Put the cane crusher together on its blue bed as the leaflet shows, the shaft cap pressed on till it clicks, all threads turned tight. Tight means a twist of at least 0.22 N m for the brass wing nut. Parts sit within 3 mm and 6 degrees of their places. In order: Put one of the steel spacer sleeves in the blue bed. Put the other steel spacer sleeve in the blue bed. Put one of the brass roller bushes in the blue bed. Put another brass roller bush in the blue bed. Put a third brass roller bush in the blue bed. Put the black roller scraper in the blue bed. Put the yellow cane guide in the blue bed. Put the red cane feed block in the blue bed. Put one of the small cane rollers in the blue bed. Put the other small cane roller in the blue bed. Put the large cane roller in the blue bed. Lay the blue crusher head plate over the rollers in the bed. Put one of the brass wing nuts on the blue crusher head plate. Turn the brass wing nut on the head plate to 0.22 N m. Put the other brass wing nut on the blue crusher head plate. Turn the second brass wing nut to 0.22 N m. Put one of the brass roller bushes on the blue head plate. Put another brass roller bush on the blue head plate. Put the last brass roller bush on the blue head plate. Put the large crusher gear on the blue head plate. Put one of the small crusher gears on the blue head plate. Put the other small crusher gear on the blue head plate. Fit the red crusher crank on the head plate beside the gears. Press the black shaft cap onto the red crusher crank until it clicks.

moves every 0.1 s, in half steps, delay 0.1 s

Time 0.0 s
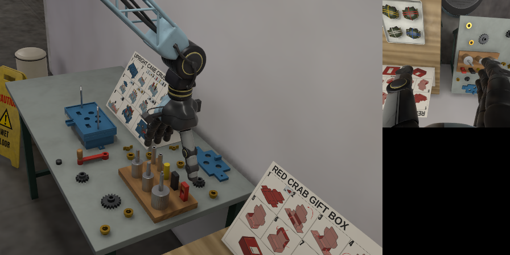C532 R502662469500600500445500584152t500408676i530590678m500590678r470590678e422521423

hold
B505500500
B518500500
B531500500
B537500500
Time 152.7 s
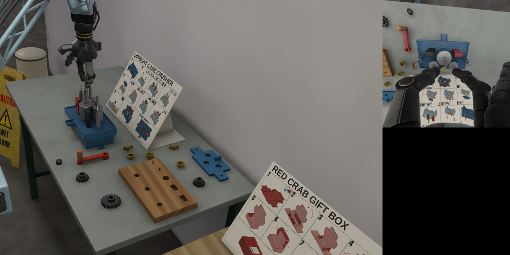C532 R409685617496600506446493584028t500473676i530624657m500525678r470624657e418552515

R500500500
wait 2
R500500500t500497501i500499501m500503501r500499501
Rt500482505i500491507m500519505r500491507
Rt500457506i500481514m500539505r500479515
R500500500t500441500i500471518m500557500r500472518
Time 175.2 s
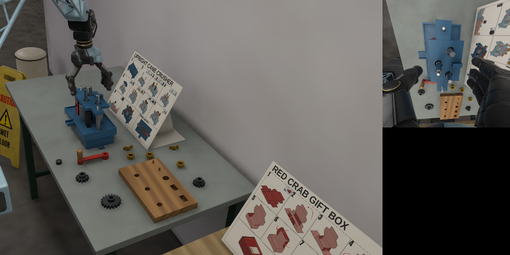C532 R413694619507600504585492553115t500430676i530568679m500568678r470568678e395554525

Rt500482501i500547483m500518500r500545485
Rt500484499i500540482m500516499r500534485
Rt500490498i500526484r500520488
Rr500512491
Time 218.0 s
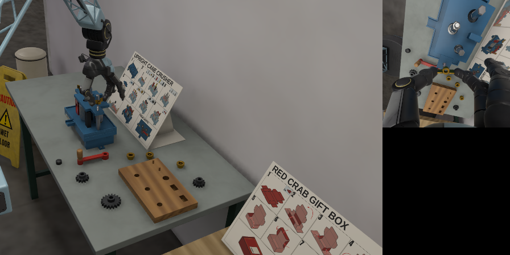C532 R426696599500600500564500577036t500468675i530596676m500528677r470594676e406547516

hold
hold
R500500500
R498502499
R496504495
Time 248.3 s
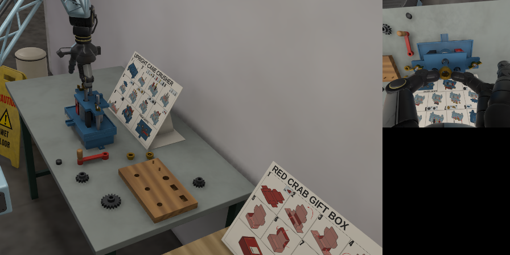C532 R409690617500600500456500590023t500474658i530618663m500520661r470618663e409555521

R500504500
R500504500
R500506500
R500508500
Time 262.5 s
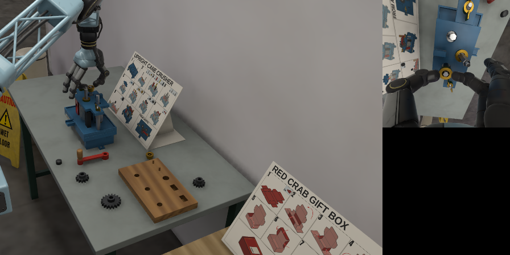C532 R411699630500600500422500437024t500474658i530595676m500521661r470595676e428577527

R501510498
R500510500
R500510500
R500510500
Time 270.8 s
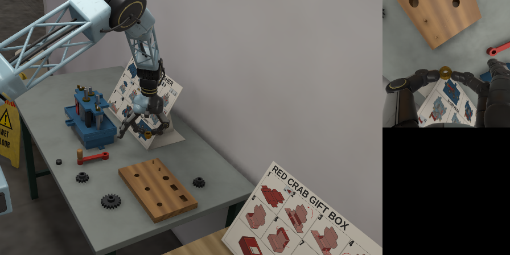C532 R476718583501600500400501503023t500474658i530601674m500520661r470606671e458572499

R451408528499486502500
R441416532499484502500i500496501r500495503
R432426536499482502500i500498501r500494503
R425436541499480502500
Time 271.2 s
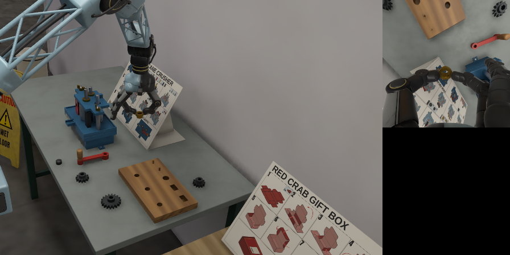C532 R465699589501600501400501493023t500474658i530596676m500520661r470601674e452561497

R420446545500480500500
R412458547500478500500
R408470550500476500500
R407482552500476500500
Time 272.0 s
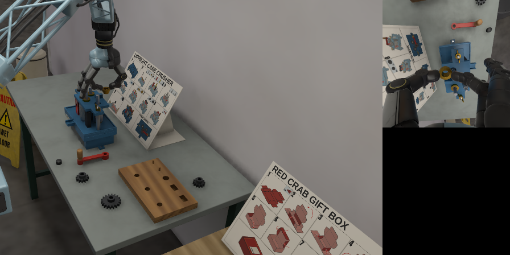C532 R429688608501600500408501461023t500474658i530595676m500520661r470596676e437558508

R462522523500490500500
R481518510
R492510502502498501500
hold
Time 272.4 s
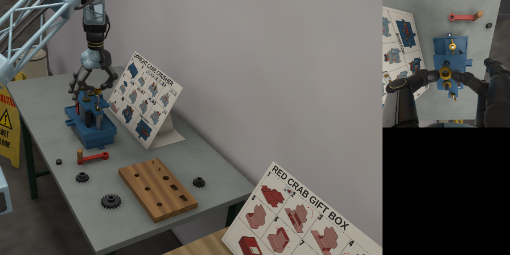C532 R422693612501600500411501455023t500474658i530595676m500520661r470596676e434563514

hold
hold
R500500500
R501500503
R501502503
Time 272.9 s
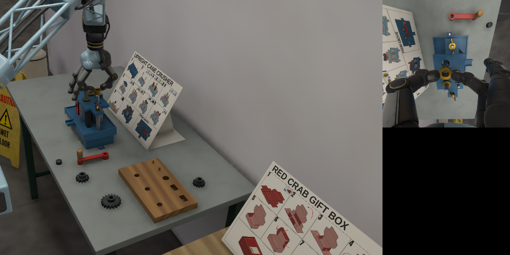C532 R422693612500600501411501455023t500474658i530595676m500520661r470596676e434563514

R502504501
R500504500
R500504500
R500504500
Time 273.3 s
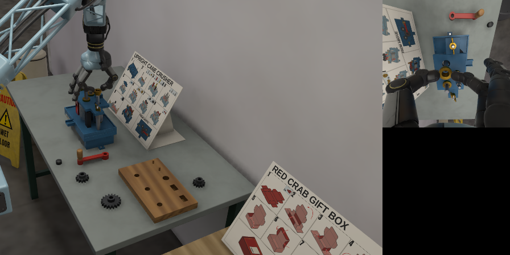C532 R422693613500600501411501455023t500474658i530595676m500520661r470596676e434563514

R501504498
R501506498
R500510500
R500512500
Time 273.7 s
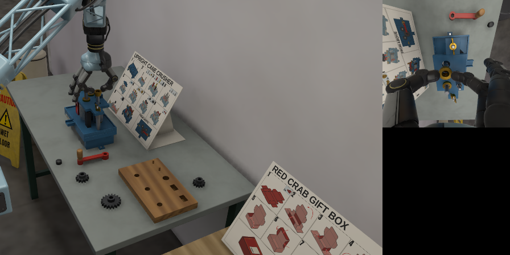C532 R422695612500600501411501455023t500474658i530595676m500520661r470596676e434564514

R500510500
R500510500
R500512500
R498512499
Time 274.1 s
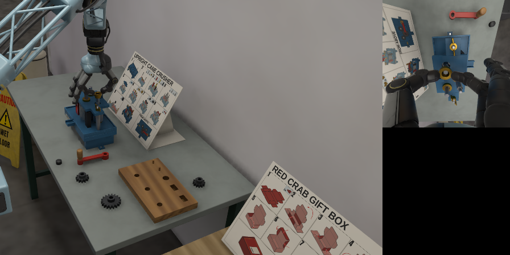C532 R422697613500600500411500455023t500474658i530595676m500520661r470596676e435565515

R498510499
R498510499
R501512498
R501512498
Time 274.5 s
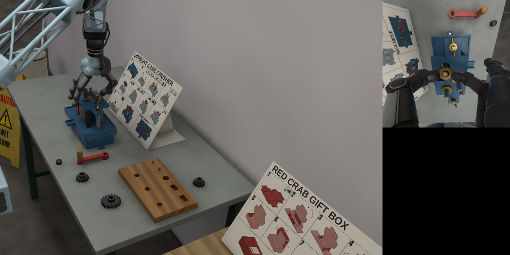C532 R421700613500600501411500455023t500474658i530595676m500520661r470596676e435566516

R501510498
R500510500
R500508500
R500508500
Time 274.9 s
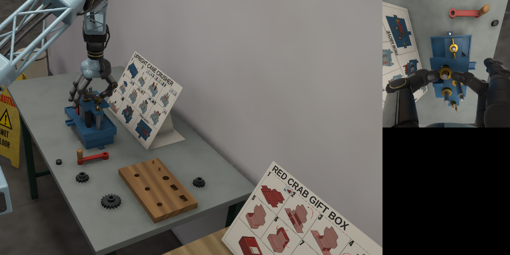C532 R421702612500600501411500455023t500474658i530595676m500520661r470596676e435567517

R501506498
R501506498
R500504500
R500506500
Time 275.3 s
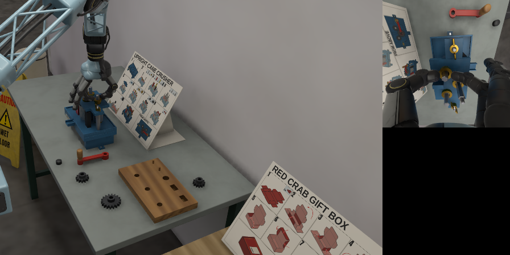C532 R422703612500600501411501455023t500474658i530595676m500520661r470596676e435568517

R500508500
R500510500
R500510500
R500508500
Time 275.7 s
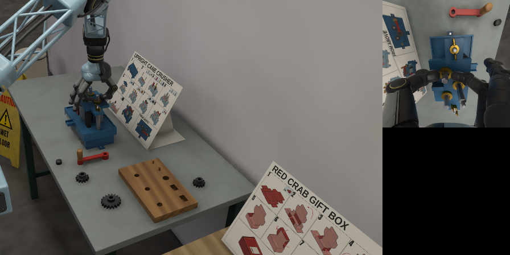C532 R422705613500600501411501455023t500474658i530595676m500520661r470596676e435569518

hold
hold
Rt500507497m500489495r500499500
Rt500503499m500496499
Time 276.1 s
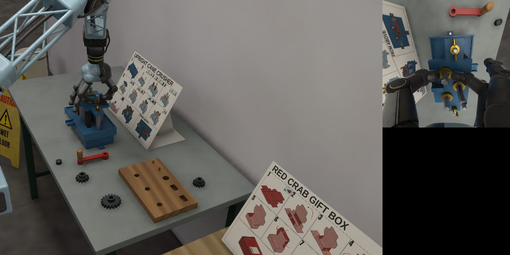C532 R422706613500600501411501455023t500474658i530595676m500520661r470596676e435570518

Rt500499500m500501500r500501500
Rr500501500
Rt500499500m500502500
Rt500498500m500502500
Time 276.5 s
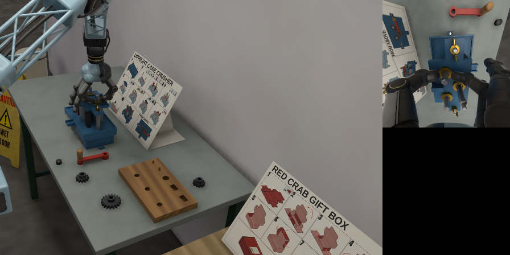C532 R422706613500600501411501455024t500474658i530595676m500521661r470596676e435570518

R498498499t500496500m500504500
R498492499t500494500i500513493m500507500r500513493
R501478498i500520489m500507500r500517490
R503464490500502500500t500498500i500522486r500522486
R513456459500506500500i500517488r500515489
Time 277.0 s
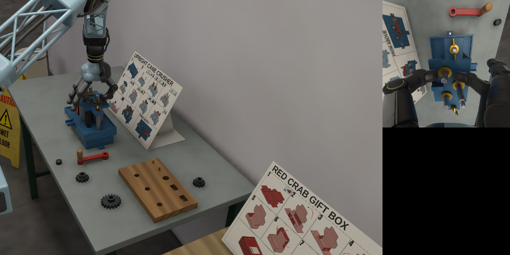C532 R421704612500600501411501455035t500469658i530605671m500527661r470606671e435569518

R523458426500512500500i500511491r500512491
R530478400499514502500i500507494
R532502392499516502500i500504497r500504496
R532524392497516501500r500502498
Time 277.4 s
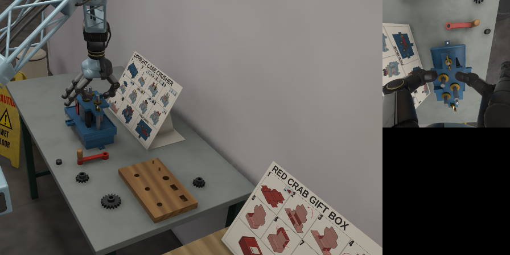C532 R425697600500600501408501461037t500469658i530622659m500529661r470623659e437557508

R530528396497516501500
R529534395497516501500
R530538396499516502500m500500499
R529540397500516500500
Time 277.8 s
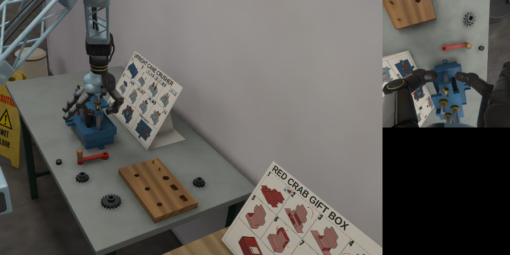C532 R432702578500600500404500472037t500469658i530625657m500529661r470625657e439550498

R531542398500516500500
R530542400498516499500
R528546399497516501500
R527548401499514502500
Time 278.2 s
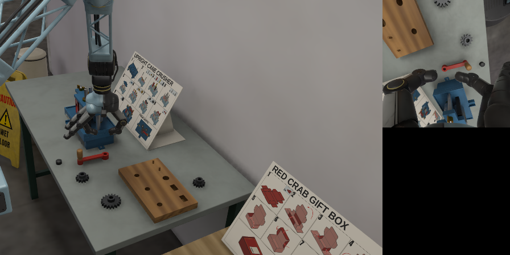C532 R438711557500600501401501484037t500469658i530624657m500529660r470625657e441546491

R527550401500514500500
R529550402500514500500
R527552405498514499500
R529554406498514499500
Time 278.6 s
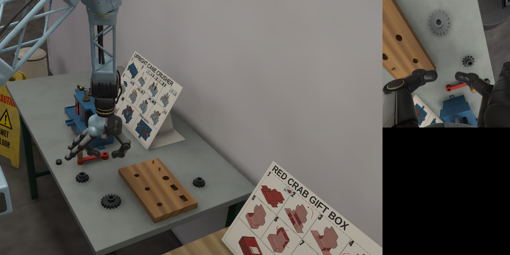C532 R444721537500600500400500494037t500469658i530624657m500529660r470625657e443546489

R526556407500514500500
R523554417500514500500
R521550429498512499500
R513540452498508499500
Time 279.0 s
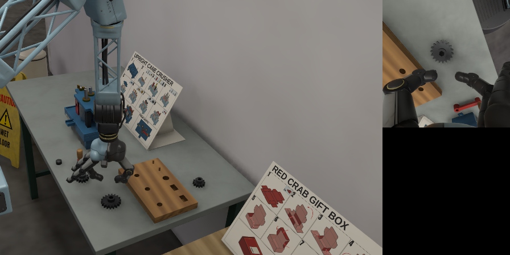C532 R450733518500600500400500504037t500469658i530624657m500529660r470625657e445551492

R507530470
R504516484
hold
hold
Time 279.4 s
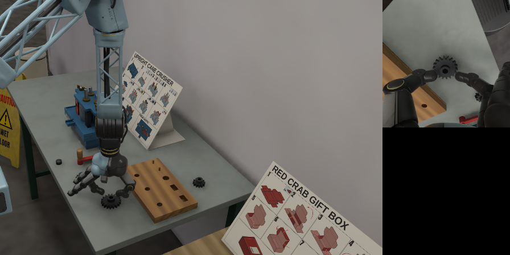C532 R452740511500600500400500508037t500469658i530624657m500529660r470625657e445555497

hold
hold
hold
R499500502
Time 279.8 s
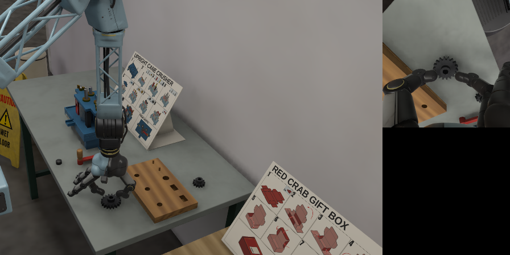C532 R452740511500600500400500508037t500469658i530624657m500529660r470625657e445555498

hold
hold
hold
R500512500500502500500t500502499m500499500
R502522501
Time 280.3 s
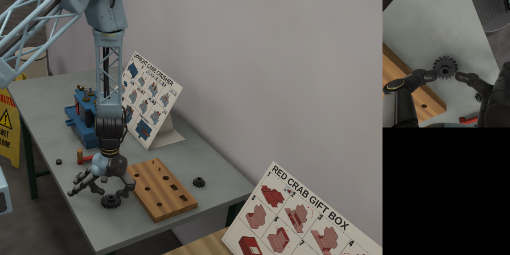C532 R452740511500600500400500508037t500469658i530624657m500529660r470625657e445555498

R501530503t500504498i500498502m500493498r500496504
R502526501t500502500i500500499m500498500r500500501
R500516500t500502499i500499500m500496498r500498502
R500506500t500499501i500502498m500501501r500501499
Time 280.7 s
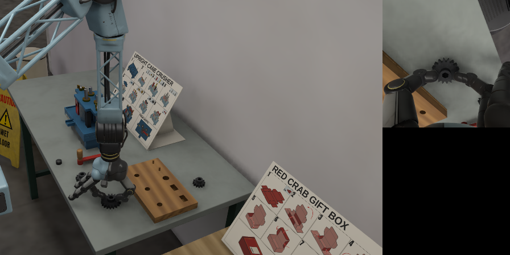C532 R452745511500600499400500509031t500471657i530623658m500525659r470623658e445560503

Rt500500501i500503497
Rt500499501i500503497r500502498
Rt500501501i500504496m500499501
R500502500502502501500t500504501m500496501
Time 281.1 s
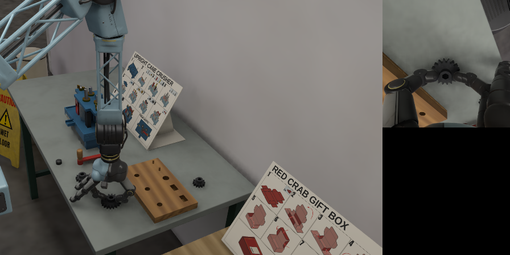C532 R452745511500600500400500509031t500472658i530619662m500525659r470623659e444561504

R498502499t500508501m500492501
Rt500510500m500490500
Rt500502499i500504496m500496498r500501499
Rt500504497i500501500m500493495r500498502
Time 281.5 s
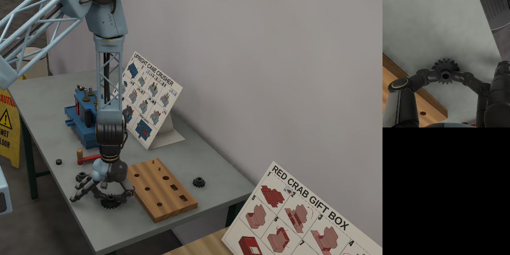C532 R452745511500600500400500509019t500477658i530619662m500519660r470622659e444560504

Rt500506495i500496503m500488492r500494505
Ri500494505r500491507
Rt500509497i500492506m500487494r500491507
Ri500492506r500494504
